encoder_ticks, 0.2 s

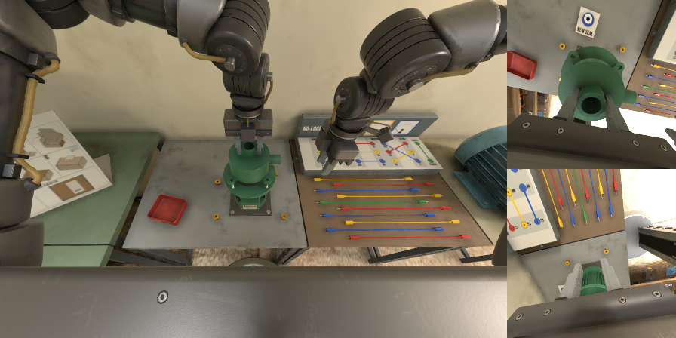R joints 120 30 -110 132 -70 17 100, 408 -199 280, 0 0 -100, -100 0 0, 33. L joints 122 2 -108 106 -65 26 15, 446 12 303, -1 0 -100, 0 -100 0, 44. Torso joints 722. Base. Head 0 55. Camera 125 0 667, 57 0 -82, 0 -100 0
3416,2395,802,3549,1250,2242,3182,33,3432,2066,817,3252,1312,2346,2220,44,722,0,0,2048,2047,2674

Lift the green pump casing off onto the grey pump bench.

3416,2393,802,3550,1251,2240,3184,33,3494,2094,840,3232,1282,2419,2180,34,723,0,0,2048,2047,2674
